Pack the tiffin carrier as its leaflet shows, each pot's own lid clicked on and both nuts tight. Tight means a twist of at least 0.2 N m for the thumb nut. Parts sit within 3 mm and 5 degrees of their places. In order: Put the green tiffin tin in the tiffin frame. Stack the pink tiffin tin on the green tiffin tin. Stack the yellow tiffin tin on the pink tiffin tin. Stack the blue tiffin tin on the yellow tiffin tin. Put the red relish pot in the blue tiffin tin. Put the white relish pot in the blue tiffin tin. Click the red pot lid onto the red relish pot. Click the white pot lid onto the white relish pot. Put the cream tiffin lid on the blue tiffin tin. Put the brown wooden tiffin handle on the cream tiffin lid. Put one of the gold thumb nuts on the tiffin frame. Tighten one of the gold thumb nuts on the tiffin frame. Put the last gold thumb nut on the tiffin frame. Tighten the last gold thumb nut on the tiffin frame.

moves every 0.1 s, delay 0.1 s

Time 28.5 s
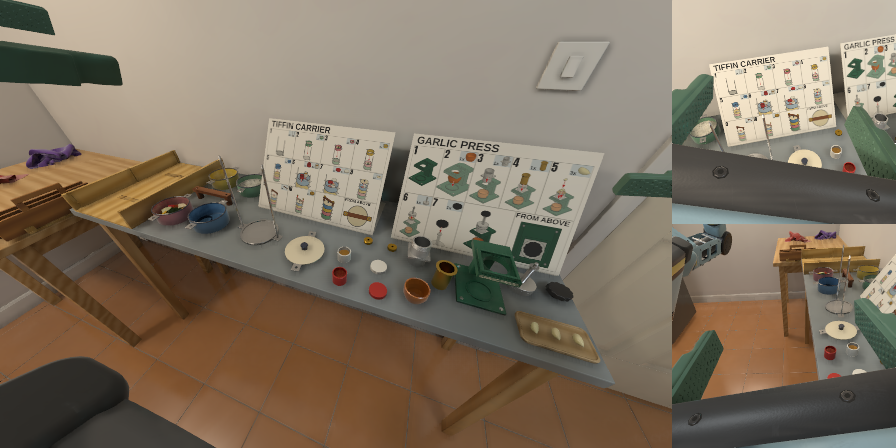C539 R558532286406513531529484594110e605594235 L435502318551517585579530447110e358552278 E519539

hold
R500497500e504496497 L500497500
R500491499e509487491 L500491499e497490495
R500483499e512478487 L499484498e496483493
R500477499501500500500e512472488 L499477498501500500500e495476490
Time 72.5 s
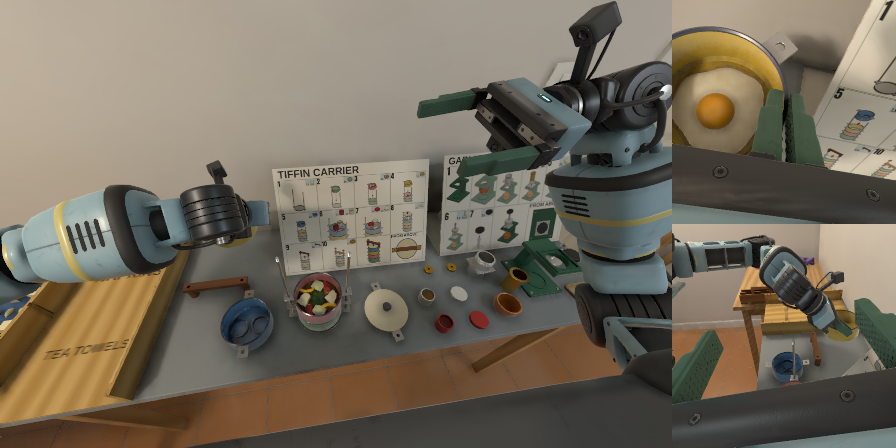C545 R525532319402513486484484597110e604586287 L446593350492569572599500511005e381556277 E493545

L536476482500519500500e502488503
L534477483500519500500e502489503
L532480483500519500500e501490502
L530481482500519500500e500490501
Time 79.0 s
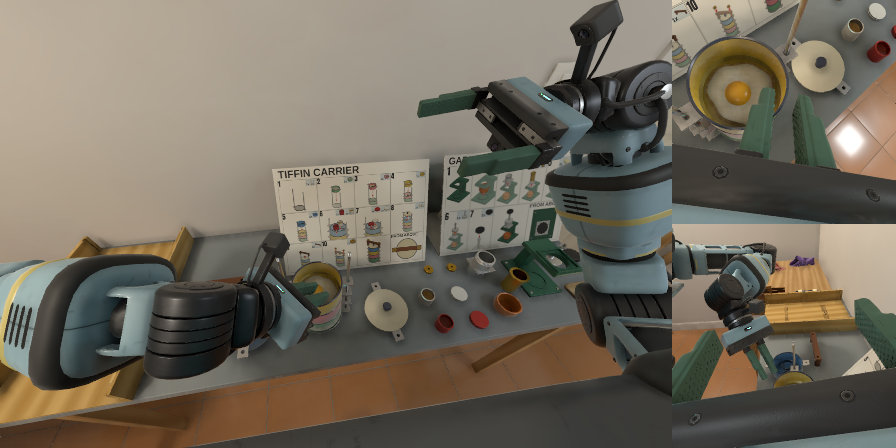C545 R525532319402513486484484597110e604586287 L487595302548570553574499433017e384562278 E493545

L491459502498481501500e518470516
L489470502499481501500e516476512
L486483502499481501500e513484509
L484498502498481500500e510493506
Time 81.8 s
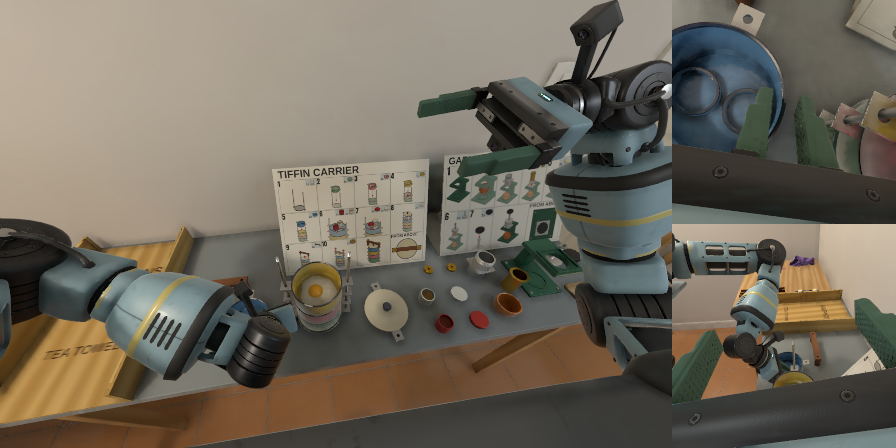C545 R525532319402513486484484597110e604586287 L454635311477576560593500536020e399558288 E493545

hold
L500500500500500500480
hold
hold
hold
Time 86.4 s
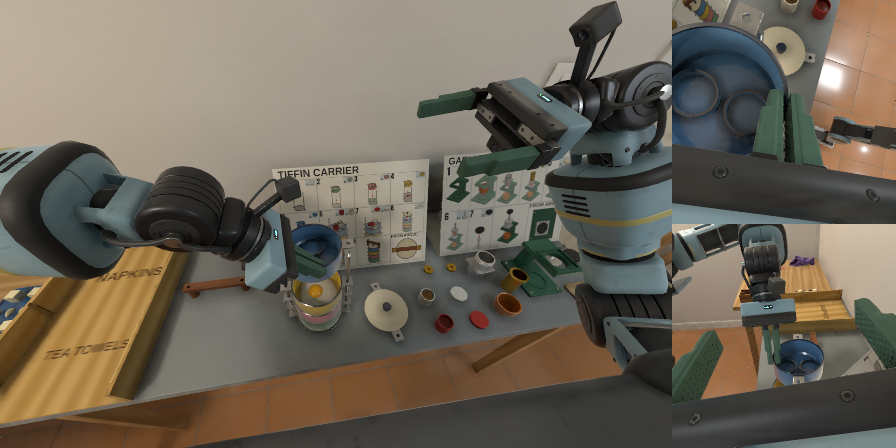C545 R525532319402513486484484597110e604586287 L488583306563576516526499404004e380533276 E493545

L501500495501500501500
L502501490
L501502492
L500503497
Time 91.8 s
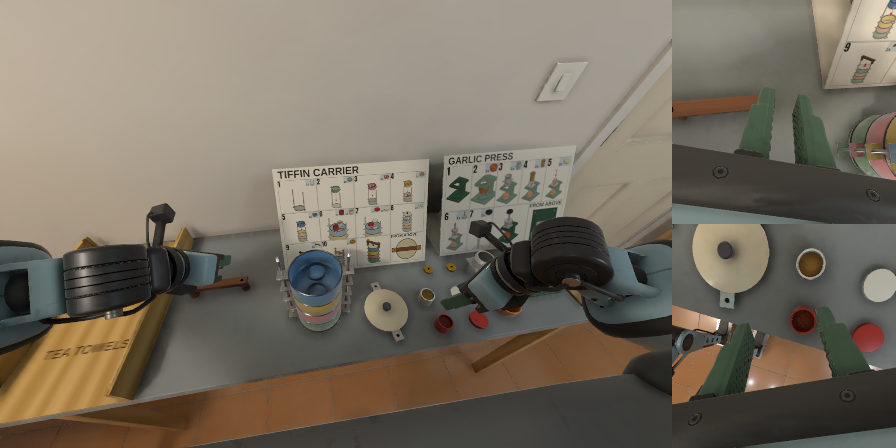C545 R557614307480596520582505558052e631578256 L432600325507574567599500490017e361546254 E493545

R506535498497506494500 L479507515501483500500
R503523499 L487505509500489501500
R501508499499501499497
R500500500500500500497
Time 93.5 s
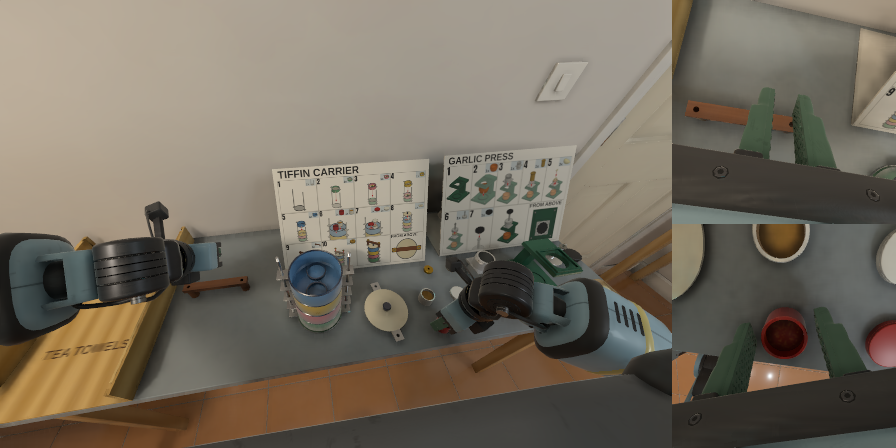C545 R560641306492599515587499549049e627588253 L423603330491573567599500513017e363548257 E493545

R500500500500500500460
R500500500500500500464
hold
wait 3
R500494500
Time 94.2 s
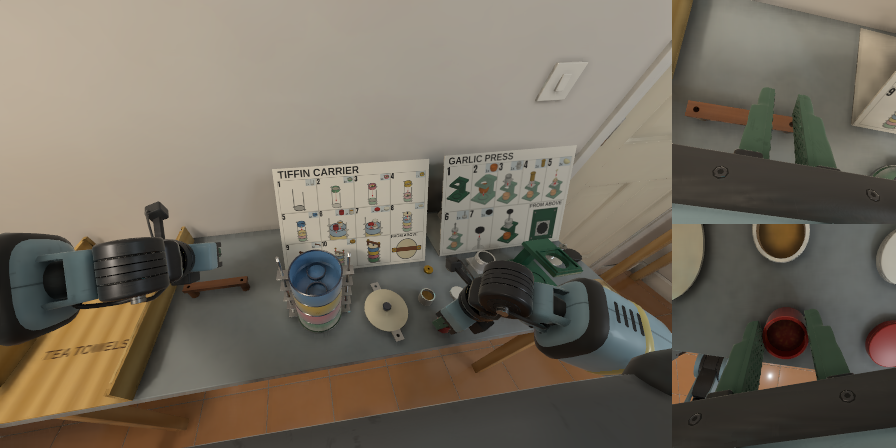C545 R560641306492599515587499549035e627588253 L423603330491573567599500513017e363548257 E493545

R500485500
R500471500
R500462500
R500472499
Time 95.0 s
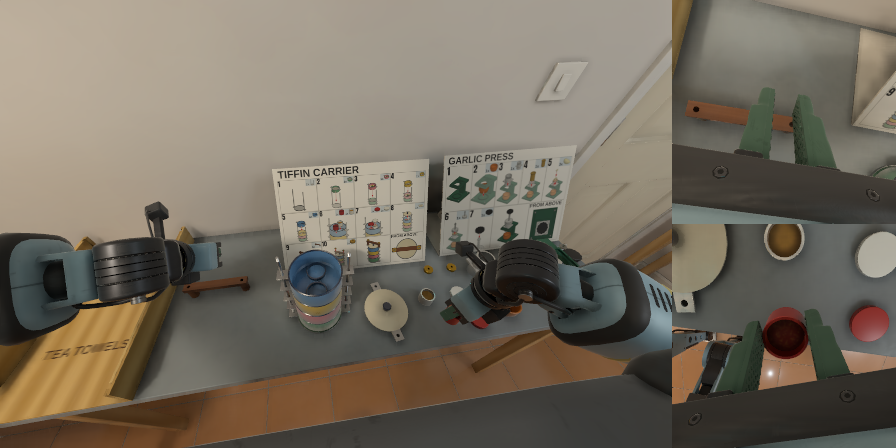C545 R560627306492599515587499549035e628584256 L423603330491573567599500513017e363548257 E493545

R484486497500503500500
R470474494500506500500e478514529
R464468492500506500500e474505541
R463467492499506500500e473495547
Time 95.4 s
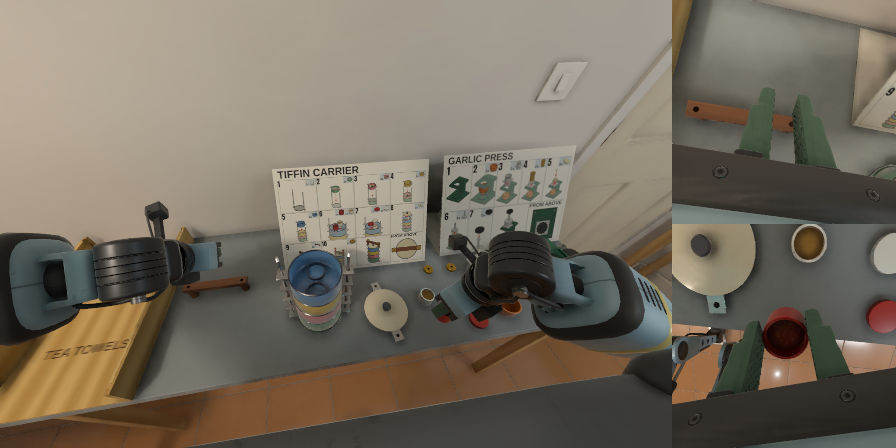C545 R551619305493598516590499544035e623588262 L423603331491573568599500513017e363548257 E493545

R463467492499507500500e470488550
R463468493499507500500e467481550
R462470494500507500500e464475549
R460470495500507500500e461470547
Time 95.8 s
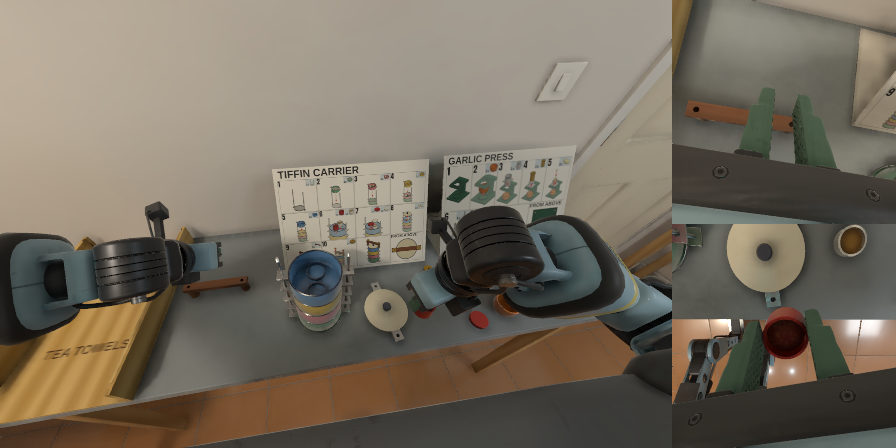C545 R537607302495599516593499536035e610583284 L423603331491573567599501513017e363548257 E493545

R459471496499508501500e459464542
R458473498499509501500e458459537
R457477501500507500500e458456530
R455481505500506500500e460454524
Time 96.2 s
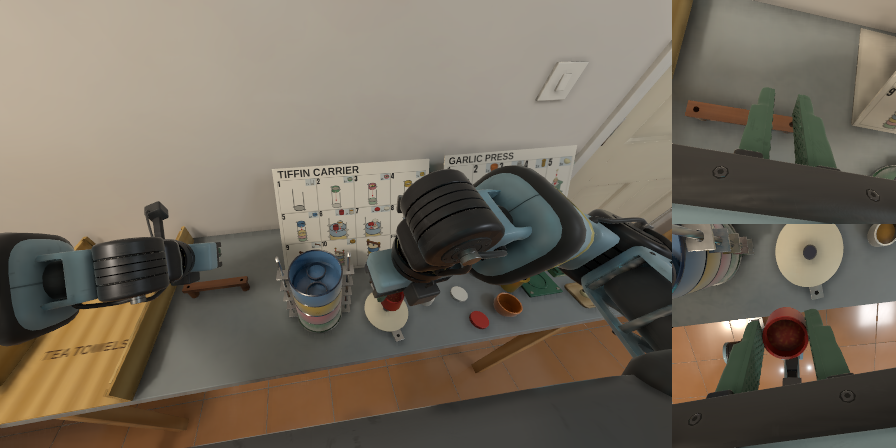C545 R517593300497599517597499523035e592567302 L424603330491573567599500513017e363548257 E493545

R453488510500506501500e461455517
R453495514500506501500e462459512
R454500518500506501500e462470508
R457507518500506501500e462489505
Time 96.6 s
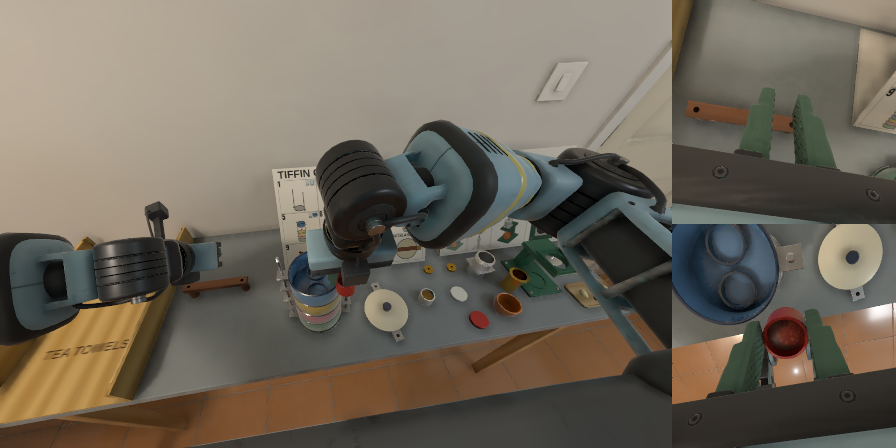C545 R499589304499598517599499515035e574548311 L423603331491573568599500513017e363548257 E493545

R469517514500504501500
R484524508
R494519503
hold
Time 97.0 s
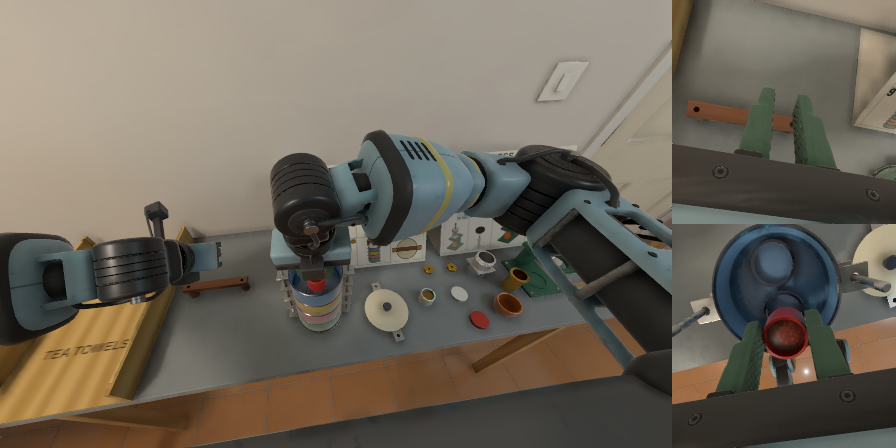C545 R486595310500599517600499509035e562547312 L424603330491573567599500513017e363548257 E493545

hold
R500500500
R500502501500501500500
R500511502
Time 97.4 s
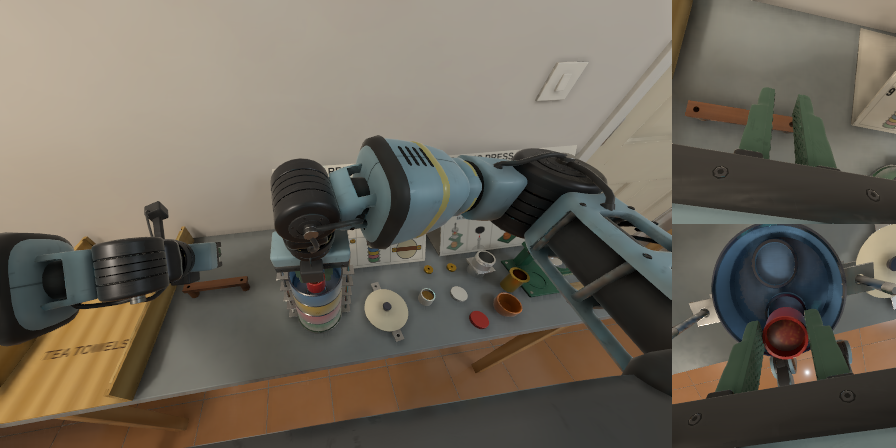C545 R485597310499598517600499509035e562549312 L424603330491573567599500513017e363548257 E493545

R499520502
R499517501
R500510500
R500507500
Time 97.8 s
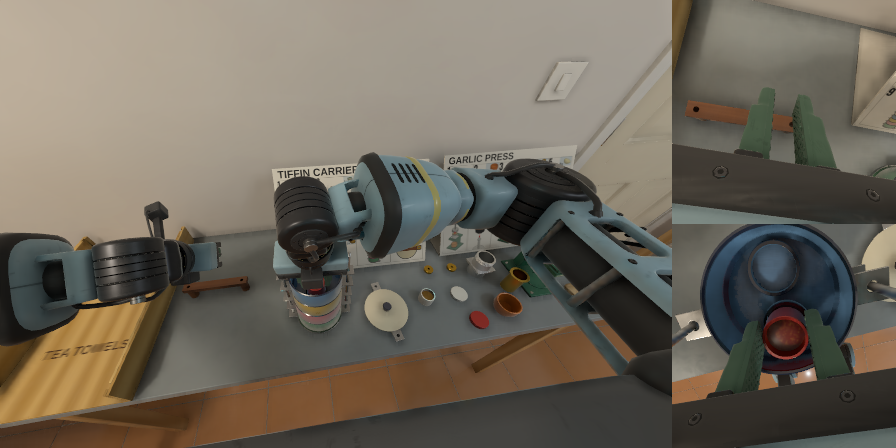C545 R485603311499598517600499508035e561552312 L424603330491573567599500513017e363548257 E493545

R500508500
R500505500
hold
hold
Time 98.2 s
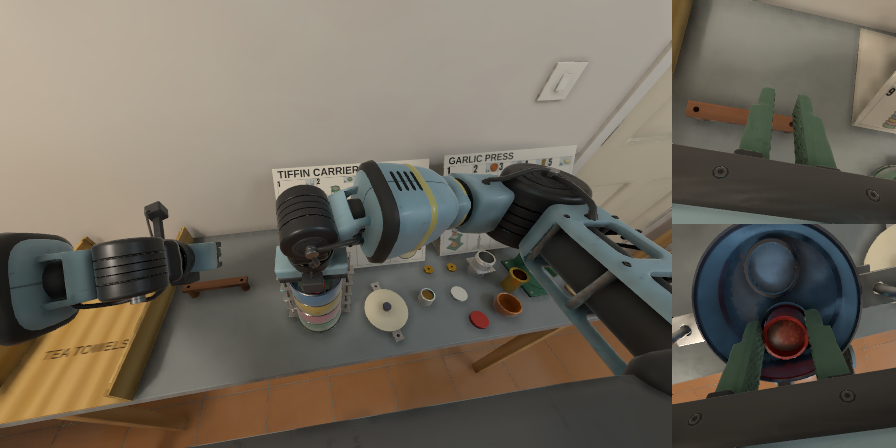C545 R485606311499598518600499508035e562554312 L423603330491573567599500513017e363548257 E493545

R500501500500500500510
R500501500500500500506
R500500500
hold
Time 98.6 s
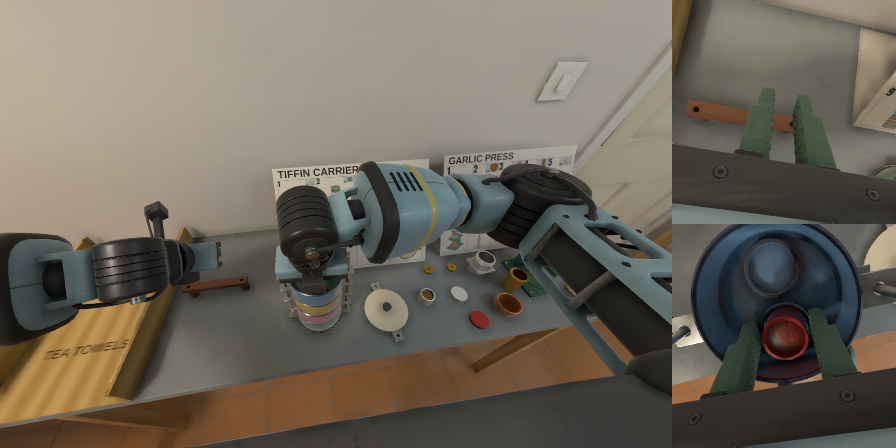C545 R485606311499598518600499508041e562554312 L423603330491573567599500513017e363548257 E493545

R500494500
R500485500
R500476499
R500469498
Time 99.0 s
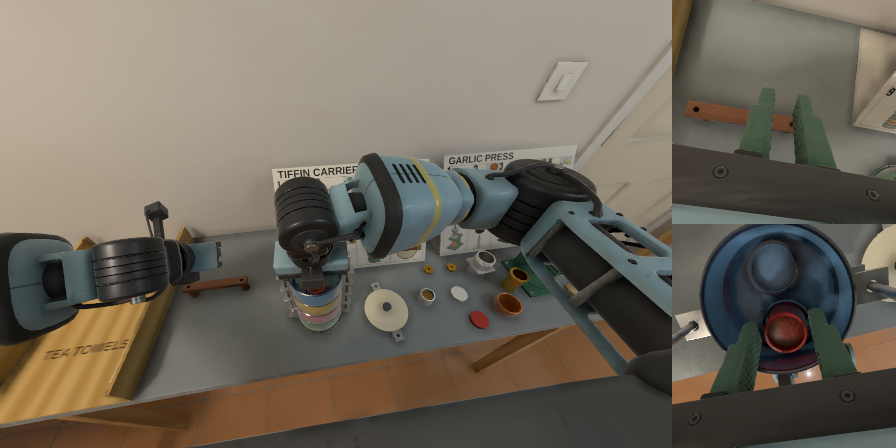C545 R485601311499598518600499508041e562552312 L424603330491573567599500513017e363548257 E493545

R506468497501501500500
R517471495503503499500e512477499
R530484491506506498503e523478498
R540501488508509498500e528486496
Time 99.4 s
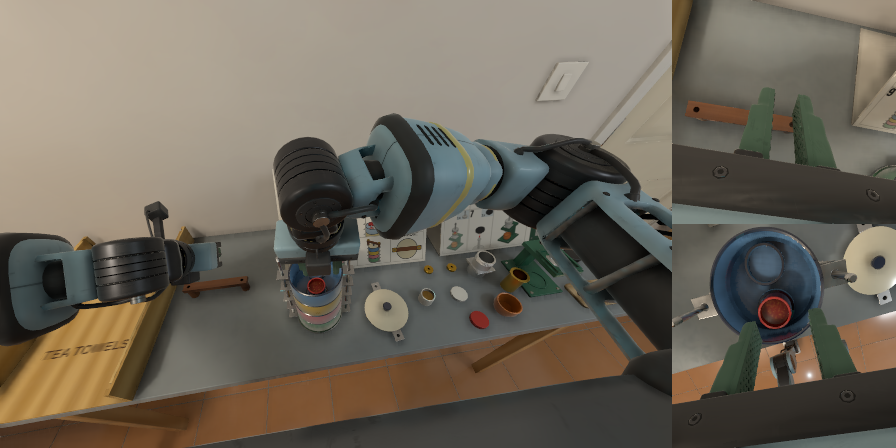C545 R490588309500598521600499505041e564544312 L424603330491573568599500513017e363548257 E493545

R547512488509510498500e533492494
R548516490509510498500e534496493
R548519493510511498500e534498493
R548522497510511498500e531504491
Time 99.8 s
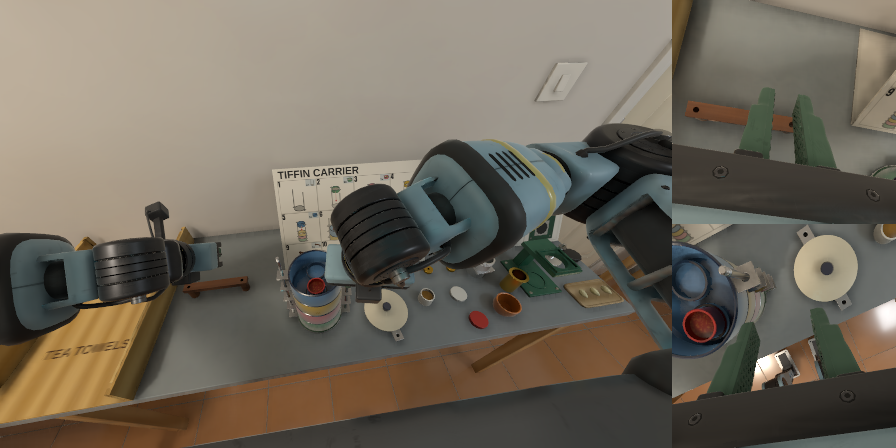C545 R507593305506594532600497492044e577540310 L423603331491573568599500513017e363548257 E493545

R546523503510511498503e531510490
R545526508510511497500e530515489
R542529513510511497500e528517489
R539529517510511498500
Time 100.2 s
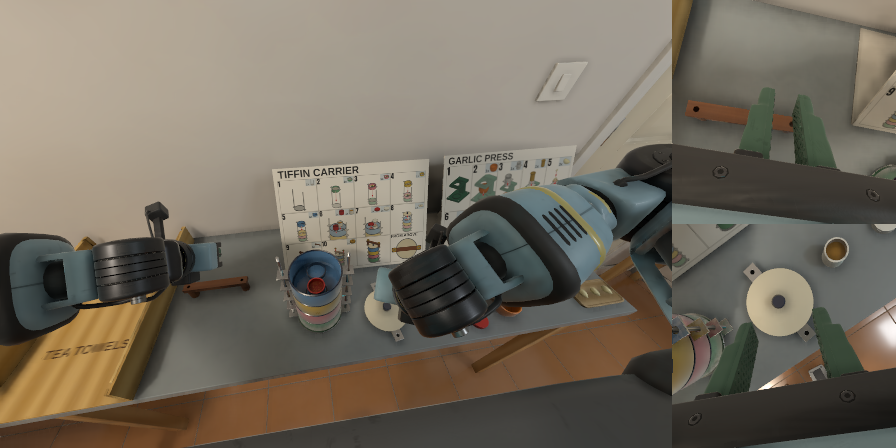C545 R530605306516587546596496473047e591544305 L423603331491573568599500513017e362548257 E493545

R539529517510510498503
R539530516510510498500
R534532517508508498500
R525534518505505499500e514514489
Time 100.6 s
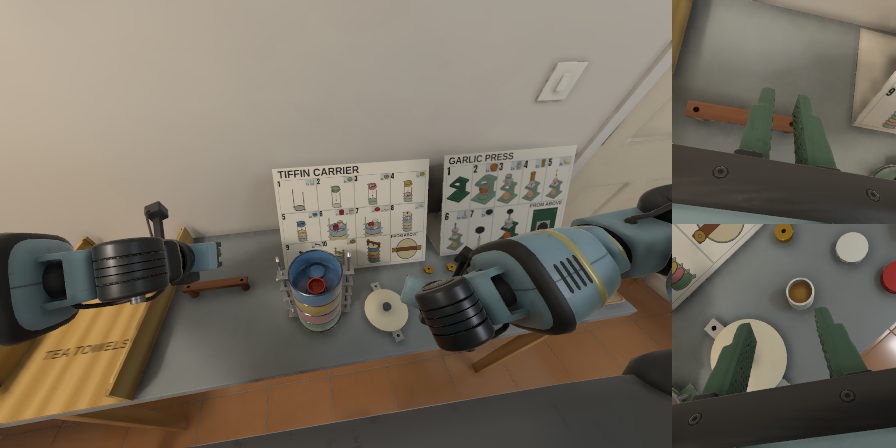C545 R545616312526580554591499459050e604552298 L424603330491573567599500513017e363548257 E493545

R516527514503503500500e507509493
R507513507
hold
hold
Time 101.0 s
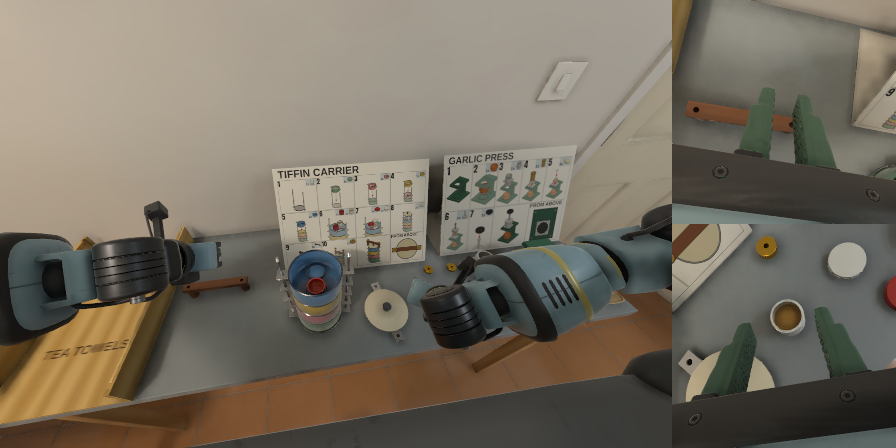C545 R553627318529577557589500454050e608556295 L423603330491573568599500513017e362548257 E493545

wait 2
R499500500
hold
R499500500
hold
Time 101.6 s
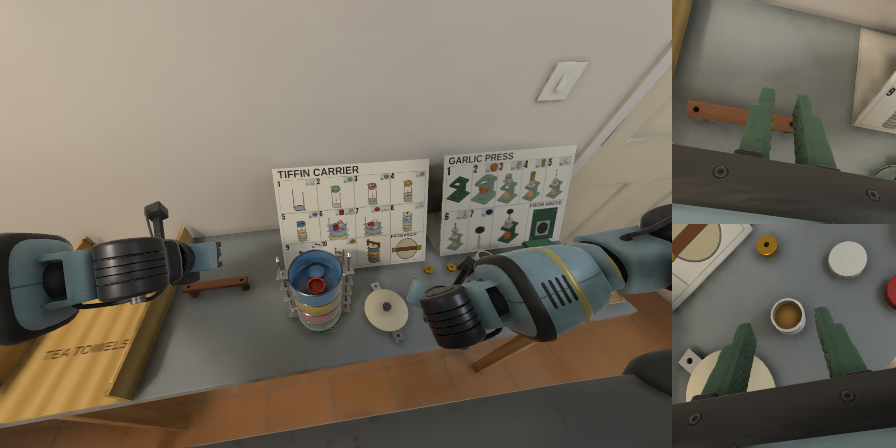C545 R553627318529577557589500455050e608556295 L423603330491573567599500513017e363548257 E493545

hold
hold
R502510504500500499500
R504521509
R505523510
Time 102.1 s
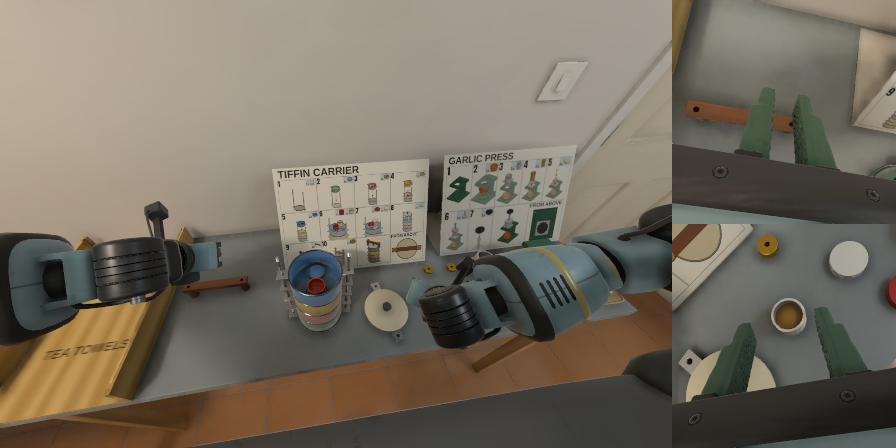C545 R553628318529577557589500454050e608557295 L424603330491573568599500513017e363548257 E493545

R505519508
R504516507
R503513506e499503500
R502507503500501500500e498500502
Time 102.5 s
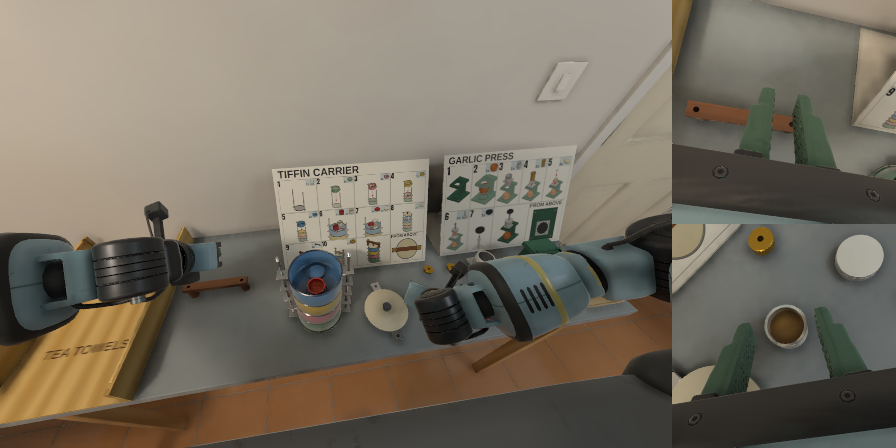C545 R555637322530576557589499455050e608561295 L424603330491573567599500513017e363548257 E493545

hold
hold
hold
R500500500500500500460
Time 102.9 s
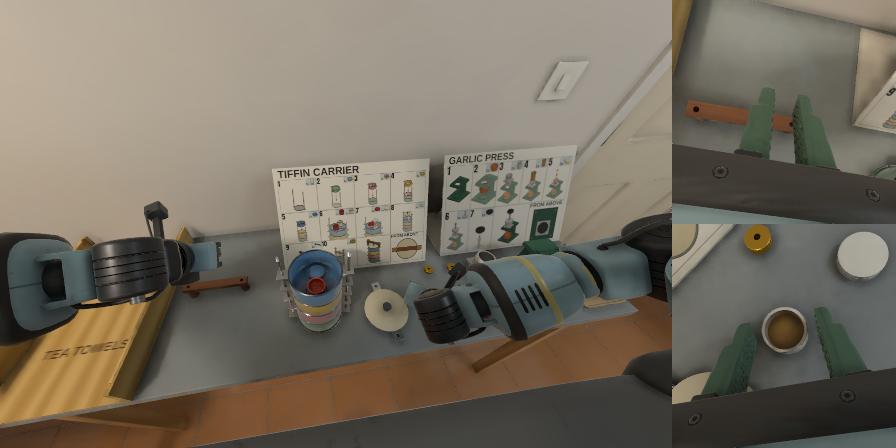C545 R555639323530576557589499454050e607561295 L424603330491573567599500513017e363548257 E493545

R500500500500500500460
R500500500500500500460
R499500500500500500466
hold
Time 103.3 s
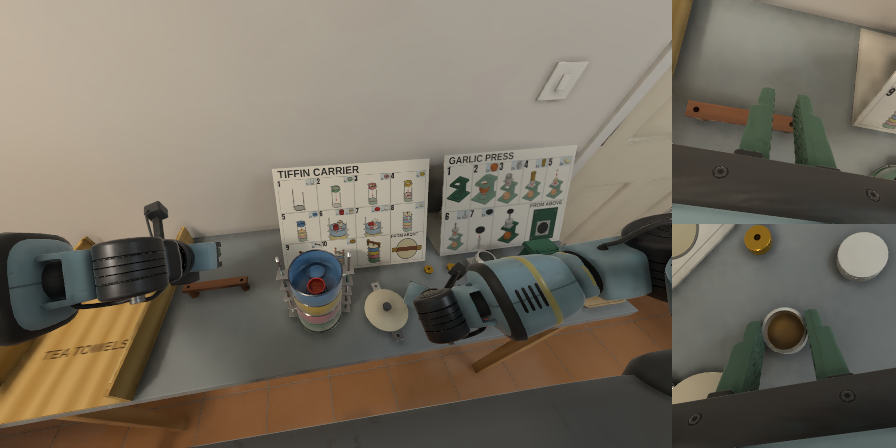C545 R555639323530576557589499454034e607561295 L424603330491573567599500513017e363548257 E493545

R500500500
hold
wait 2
R500494500
R500486500
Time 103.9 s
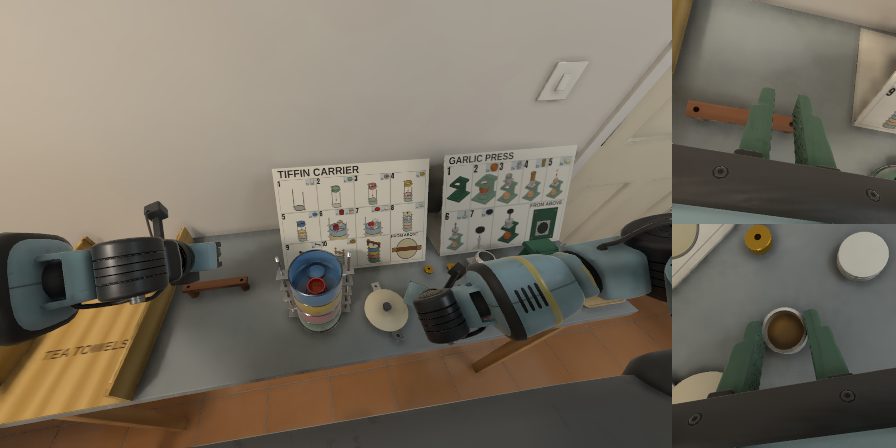C545 R555639323530576557589499454034e607561295 L424603330491573567599500513017e363548257 E493545

R500471500
R500461500e508479497
R500472500e505483498
R500491500
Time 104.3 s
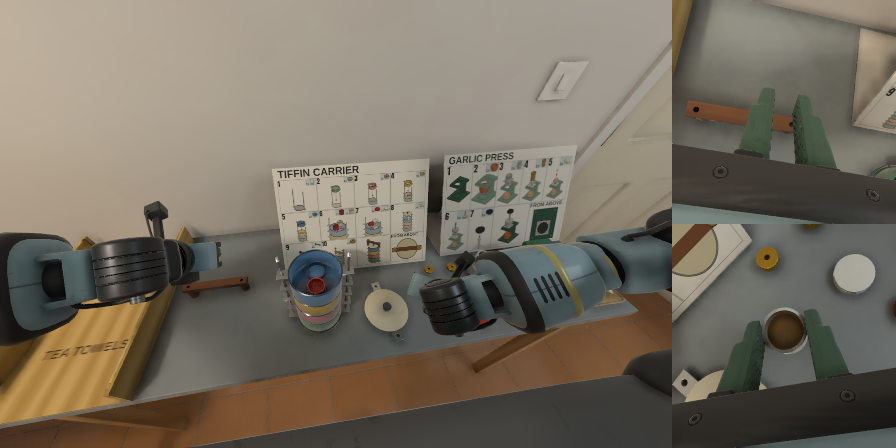C545 R555627323530577557589499454034e610555294 L424603330491573568599500513017e362548257 E493545

hold
hold
R485482506500496500500
R470464512500492500500
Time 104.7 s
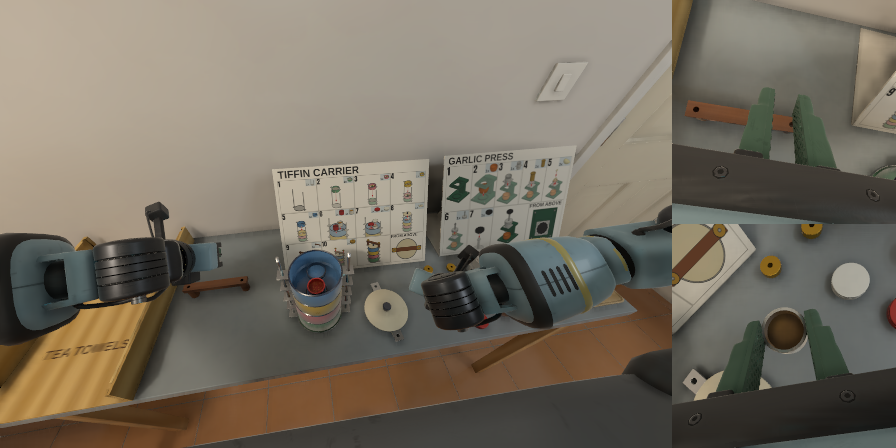C545 R555626323530577557589499454034e610554294 L423603331491573567599500513017e363548257 E493545

R463457514500490500500e479475515
R463459514500490500500
R462459514500490500500
R462460512500489500500
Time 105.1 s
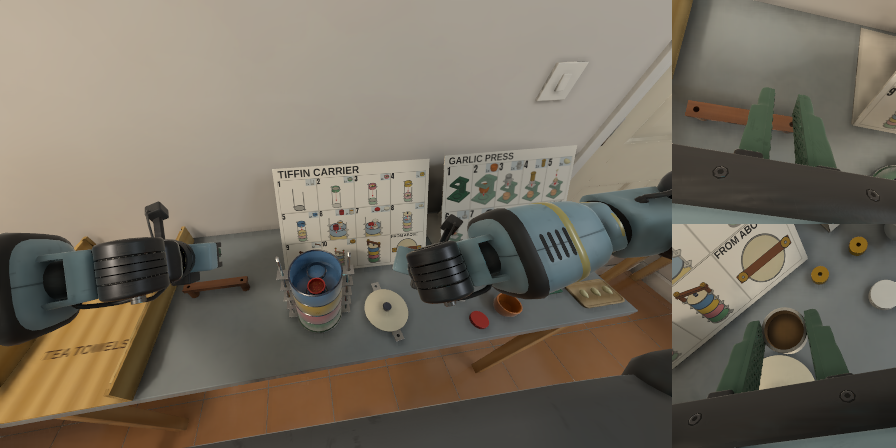C545 R541609329522577560594499466034e602545299 L424603330491573567599500513017e363548257 E493545

R458461510500488500500e476475510
R456465507500488500500
R452469503501489500500
R450476498500490500500
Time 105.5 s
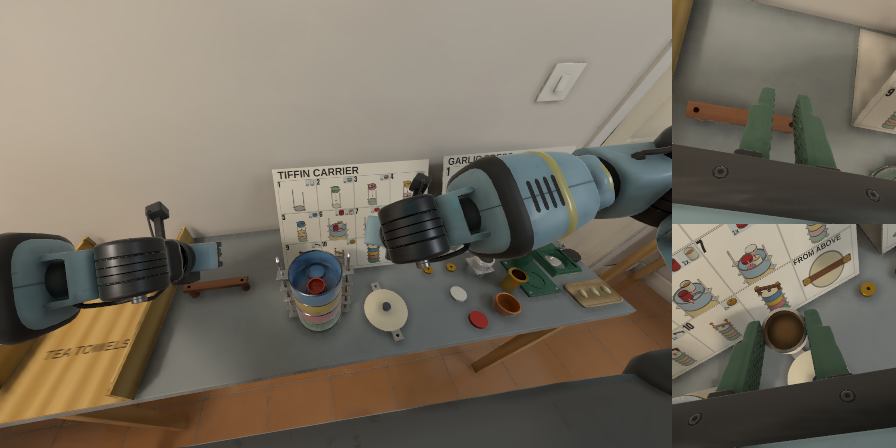C545 R523592334512577563598499483034e591536305 L423603331491573568599500513017e363548258 E493545

R448485492500490500500e458489511
R448496485500490501500e455493509
R447505479500490501500
R452511478500491500500
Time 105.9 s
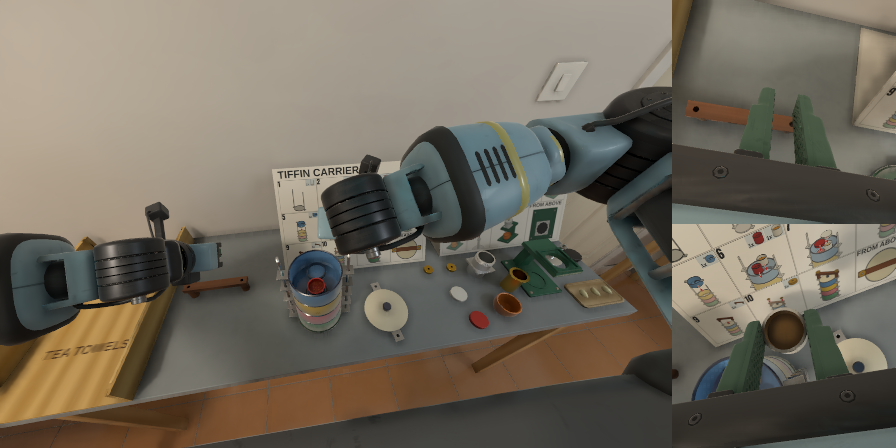C545 R500585330502577564600499498034e573531309 L424603330491573567599500513017e363548257 E493545

R465521484500494500500
R480527491500496501500
R492520496
hold
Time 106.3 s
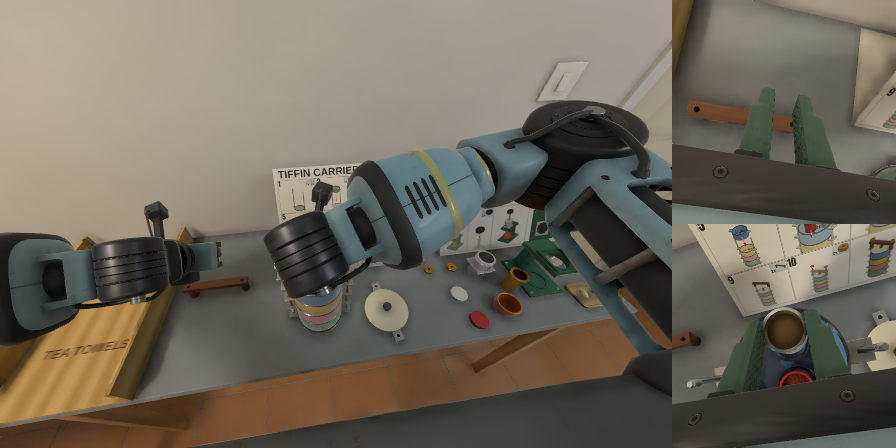C545 R485592323497577564600499507034e559536311 L424603330491573567599500513017e363548257 E493545

hold
hold
R500511500
R500521500e494509500
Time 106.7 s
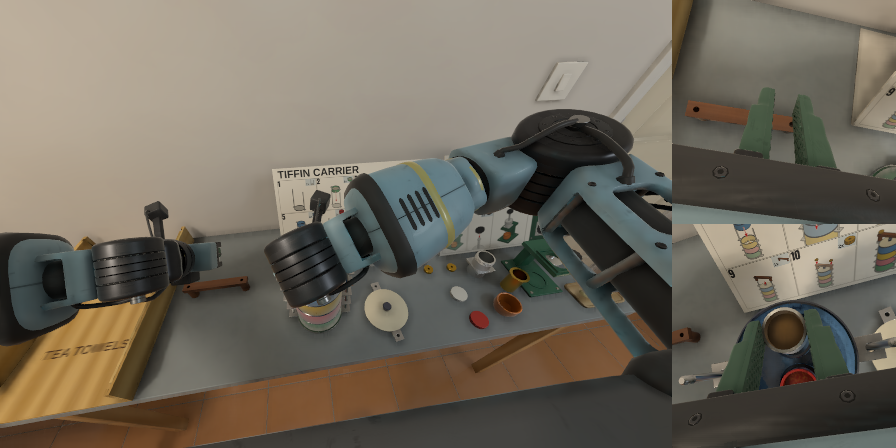C545 R484595323495577564600500508034e558537311 L424603330491573568599500513017e363548257 E493545

R500518500501500499500
R500509501501500500500
R500508500
R501508500
